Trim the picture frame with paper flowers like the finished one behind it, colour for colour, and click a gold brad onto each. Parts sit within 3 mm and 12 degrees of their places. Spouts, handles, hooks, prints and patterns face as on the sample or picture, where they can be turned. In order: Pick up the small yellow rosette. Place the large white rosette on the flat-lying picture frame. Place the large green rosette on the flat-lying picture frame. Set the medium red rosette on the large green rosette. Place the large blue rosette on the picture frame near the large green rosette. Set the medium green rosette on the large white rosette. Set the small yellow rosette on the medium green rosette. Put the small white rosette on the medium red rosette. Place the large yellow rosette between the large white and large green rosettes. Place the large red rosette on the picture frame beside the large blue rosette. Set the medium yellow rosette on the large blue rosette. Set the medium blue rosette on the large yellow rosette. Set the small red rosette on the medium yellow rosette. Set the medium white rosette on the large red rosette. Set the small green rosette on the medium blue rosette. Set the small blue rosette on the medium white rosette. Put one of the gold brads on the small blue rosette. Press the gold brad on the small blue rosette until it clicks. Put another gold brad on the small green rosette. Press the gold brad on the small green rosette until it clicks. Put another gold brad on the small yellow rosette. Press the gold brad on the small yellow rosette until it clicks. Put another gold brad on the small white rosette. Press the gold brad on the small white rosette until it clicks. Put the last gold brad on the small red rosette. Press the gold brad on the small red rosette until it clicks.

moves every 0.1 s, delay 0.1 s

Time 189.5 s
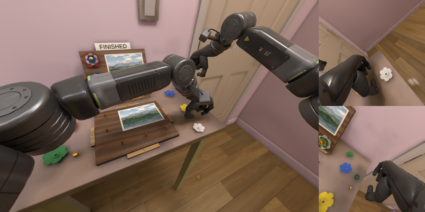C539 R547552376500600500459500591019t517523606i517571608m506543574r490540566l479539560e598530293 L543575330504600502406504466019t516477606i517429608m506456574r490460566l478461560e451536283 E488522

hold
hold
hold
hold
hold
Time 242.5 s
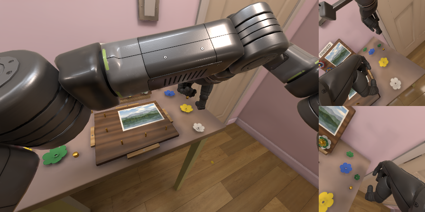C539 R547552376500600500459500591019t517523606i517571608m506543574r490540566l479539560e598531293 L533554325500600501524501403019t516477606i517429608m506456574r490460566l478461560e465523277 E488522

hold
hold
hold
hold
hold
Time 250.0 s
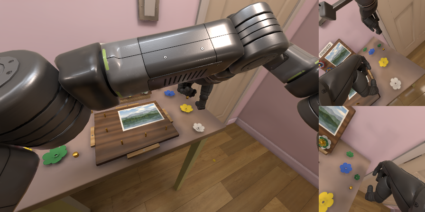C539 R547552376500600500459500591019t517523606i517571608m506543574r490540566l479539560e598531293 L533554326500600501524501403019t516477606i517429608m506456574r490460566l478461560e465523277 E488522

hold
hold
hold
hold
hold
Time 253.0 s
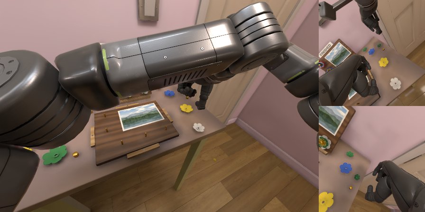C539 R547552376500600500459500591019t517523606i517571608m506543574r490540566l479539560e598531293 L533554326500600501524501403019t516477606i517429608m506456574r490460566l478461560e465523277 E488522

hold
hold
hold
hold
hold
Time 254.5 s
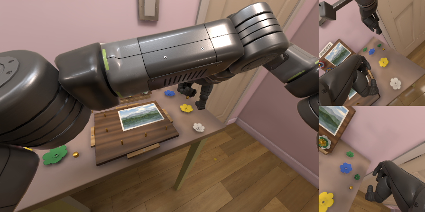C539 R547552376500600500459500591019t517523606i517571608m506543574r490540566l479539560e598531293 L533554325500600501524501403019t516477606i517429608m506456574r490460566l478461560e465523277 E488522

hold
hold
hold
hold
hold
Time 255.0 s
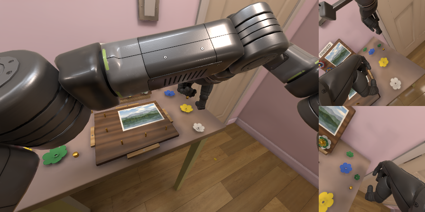C539 R547552376500600500459500591019t517523606i517571608m506543574r490540566l479539560e598531293 L533554325500600501524501403019t516477606i517429608m506456574r490460566l478461560e465523277 E488522

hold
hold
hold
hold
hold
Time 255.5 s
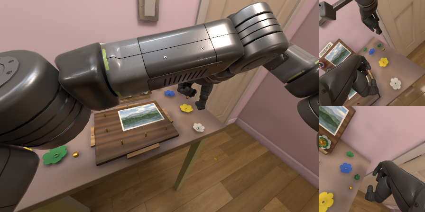C539 R547552376500600500459500591019t517523606i517571608m506543574r490540566l479539560e598531293 L533554325500600501524501403019t516477606i517429608m506456574r490460566l478461560e465523277 E488522

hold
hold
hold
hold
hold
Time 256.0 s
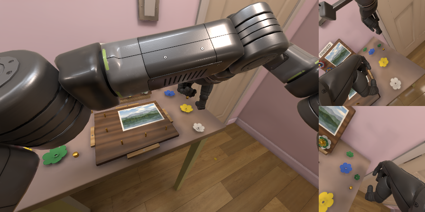C539 R547552376500600500459500591019t517523606i517571608m506543574r490540566l479539560e598531293 L533554325500600501524501403019t516477606i517429608m506456574r490460566l478461560e465523277 E488522

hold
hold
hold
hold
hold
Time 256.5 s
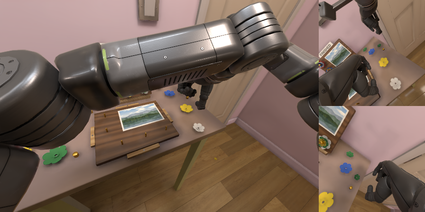C539 R547552376500600500459500591019t517523606i517571608m506543574r490540566l479539560e598531293 L533554325500600501524501403019t516477606i517429608m506456574r490460566l478461560e465523277 E488522

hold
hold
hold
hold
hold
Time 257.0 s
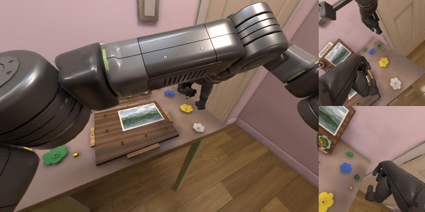C539 R547552376500600500459500591019t517523606i517571608m506543574r490540566l479539560e598531293 L533554325500600501524501403019t516477606i517429608m506456574r490460566l478461560e465523277 E488522

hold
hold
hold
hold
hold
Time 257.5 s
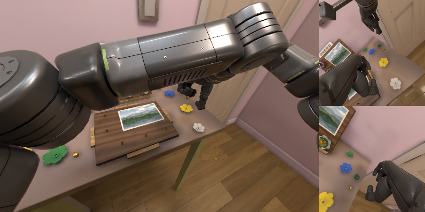C539 R547552376500600500459500591019t517523606i517571608m506543574r490540566l479539560e598531293 L533554325500600501524501403019t516477606i517429608m506456574r490460566l478461560e465523277 E488522

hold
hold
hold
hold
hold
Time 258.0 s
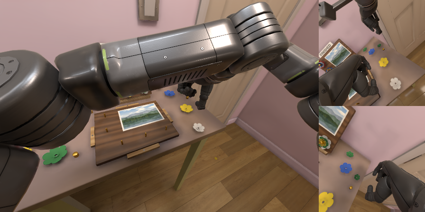C539 R547552376500600500459500591019t517523606i517571608m506543574r490540566l479539560e598531293 L533554325500600501524501403019t516477606i517429608m506456574r490460566l478461560e465523277 E488522

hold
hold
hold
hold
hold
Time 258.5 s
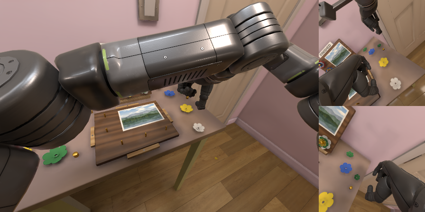C539 R547552376500600500459500591019t517523606i517571608m506543574r490540566l479539560e598531293 L533554325500600501524501403019t516477606i517429608m506456574r490460566l478461560e465523277 E488522

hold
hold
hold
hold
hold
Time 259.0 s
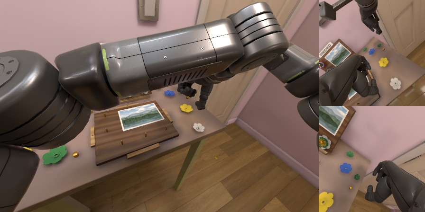C539 R547552376500600500459500591019t517523606i517571608m506543574r490540566l479539560e598531293 L533554325500600501524501403019t516477606i517429608m506456574r490460566l478461560e465523277 E488522

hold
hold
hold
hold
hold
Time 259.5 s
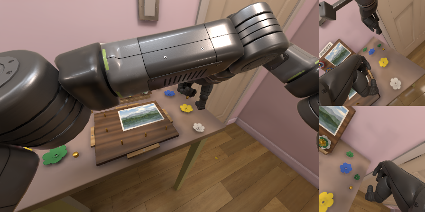C539 R547552376500600500459500591019t517523606i517571608m506543574r490540566l479539560e598531293 L533554325500600501524501403019t516477606i517429608m506456574r490460566l478461560e465523277 E488522

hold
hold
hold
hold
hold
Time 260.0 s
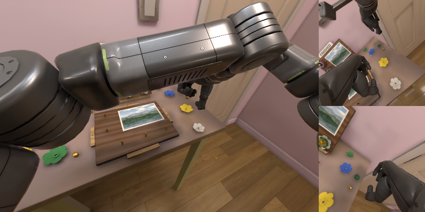C539 R547552376500600500459500591019t517523606i517571608m506543574r490540566l479539560e598531293 L533554325500600501524501403019t516477606i517429608m506456574r490460566l478461560e465523277 E488522

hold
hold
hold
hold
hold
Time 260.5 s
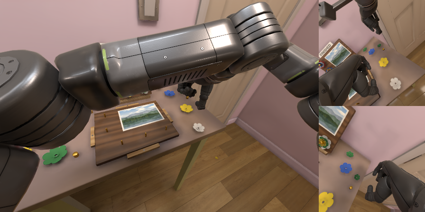C539 R547552376500600500459500591019t517523606i517571608m506543574r490540566l479539560e598531293 L533554325500600501524501403019t516477606i517429608m506456574r490460566l478461560e465523277 E488522

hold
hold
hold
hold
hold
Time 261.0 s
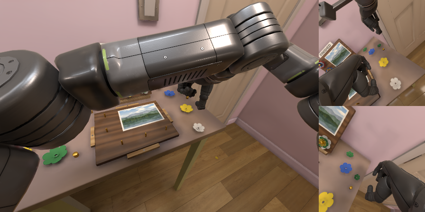C539 R547552376500600500459500591019t517523606i517571608m506543574r490540566l479539560e598531293 L533554325500600501524501403019t516477606i517429608m506456574r490460566l478461560e465523277 E488522

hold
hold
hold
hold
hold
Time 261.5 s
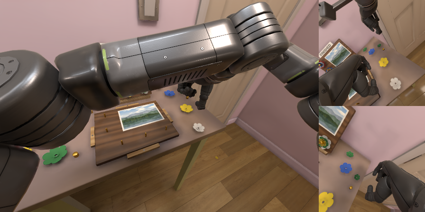C539 R547552376500600500459500591019t517523606i517571608m506543574r490540566l479539560e598531293 L533554325500600501524501403019t516477606i517429608m506456574r490460566l478461560e465523277 E488522

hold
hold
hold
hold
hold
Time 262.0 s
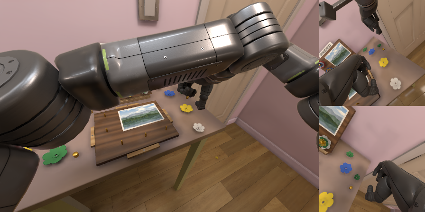C539 R547552376500600500459500591019t517523606i517571608m506543574r490540566l479539560e598531293 L533554325500600501524501403019t516477606i517429608m506456574r490460566l478461560e465523277 E488522

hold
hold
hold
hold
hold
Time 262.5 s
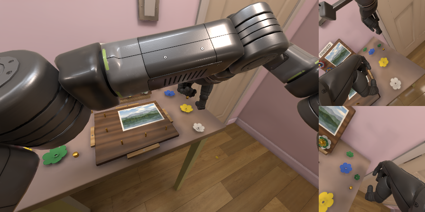C539 R547552376500600500459500591019t517523606i517571608m506543574r490540566l479539560e598531293 L533554325500600501524501403019t516477606i517429608m506456574r490460566l478461560e465523277 E488522

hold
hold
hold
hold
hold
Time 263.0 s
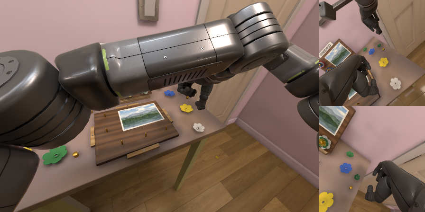C539 R547552376500600500459500591019t517523606i517571608m506543574r490540566l479539560e598531293 L533554325500600501524501403019t516477606i517429608m506456574r490460566l478461560e465523277 E488522

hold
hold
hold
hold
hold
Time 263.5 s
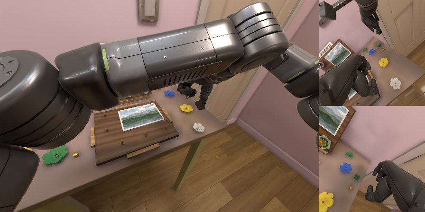C539 R547552376500600500459500591019t517523606i517571608m506543574r490540566l479539560e598531293 L533554325500600501524501403019t516477606i517429608m506456574r490460566l478461560e465523277 E488522

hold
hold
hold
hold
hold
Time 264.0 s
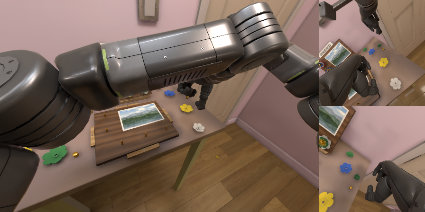C539 R547552376500600500459500591019t517523606i517571608m506543574r490540566l479539560e598531293 L533554325500600501524501403019t516477606i517429608m506456574r490460566l478461560e465523277 E488522

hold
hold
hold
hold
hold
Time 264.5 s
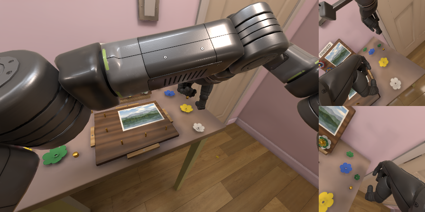C539 R547552376500600500459500591019t517523606i517571608m506543574r490540566l479539560e598531293 L533554326500600501524501403019t516477606i517429608m506456574r490460566l478461560e465523277 E488522

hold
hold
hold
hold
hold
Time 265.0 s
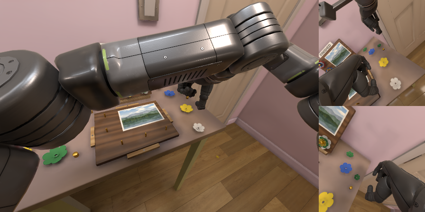C539 R547552376500600500459500591019t517523606i517571608m506543574r490540566l479539560e598531293 L533554325500600501524501403019t516477606i517429608m506456574r490460566l478461560e465523277 E488522

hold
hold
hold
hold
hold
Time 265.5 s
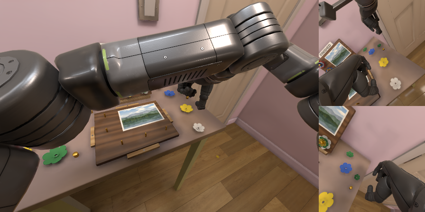C539 R547552376500600500459500591019t517523606i517571608m506543574r490540566l479539560e598531293 L533554325500600501524501403019t516477606i517429608m506456574r490460566l478461560e465523277 E488522

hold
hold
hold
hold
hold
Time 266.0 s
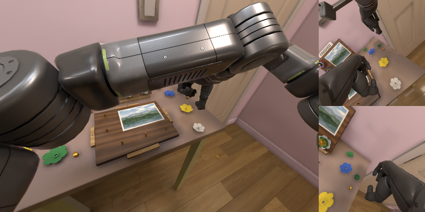C539 R547552376500600500459500591019t517523606i517571608m506543574r490540566l479539560e598531293 L533554326500600501524501403019t516477606i517429608m506456574r490460566l478461560e465523277 E488522

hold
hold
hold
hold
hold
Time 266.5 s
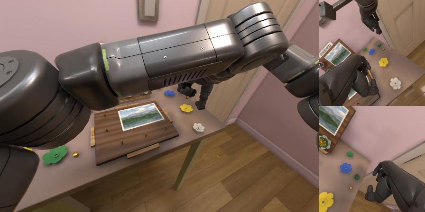C539 R547552376500600500459500591019t517523606i517571608m506543574r490540566l479539560e598531293 L533554325500600501524501403019t516477606i517429608m506456574r490460566l478461560e465523277 E488522

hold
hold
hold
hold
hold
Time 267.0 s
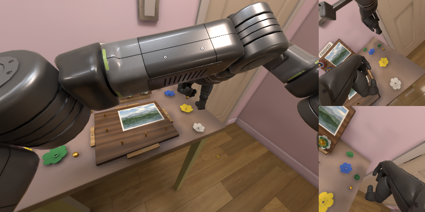C539 R547552376500600500459500591019t517523606i517571608m506543574r490540566l479539560e598531293 L533554325500600501524501403019t516477606i517429608m506456574r490460566l478461560e465523277 E488522

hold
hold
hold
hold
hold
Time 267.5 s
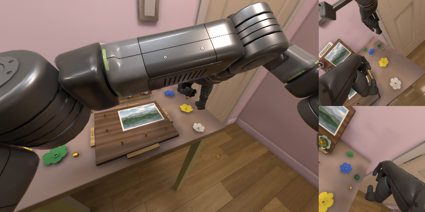C539 R547552376500600500459500591019t517523606i517571608m506543574r490540566l479539560e598531293 L533554326500600501524501403019t516477606i517429608m506456574r490460566l478461560e465523277 E488522

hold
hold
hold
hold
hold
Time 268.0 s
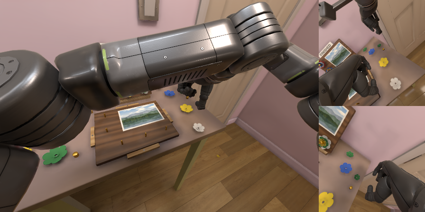C539 R547552376500600500459500591019t517523606i517571608m506543574r490540566l479539560e598531293 L533554325500600501524501403019t516477606i517429608m506456574r490460566l478461560e465523277 E488522

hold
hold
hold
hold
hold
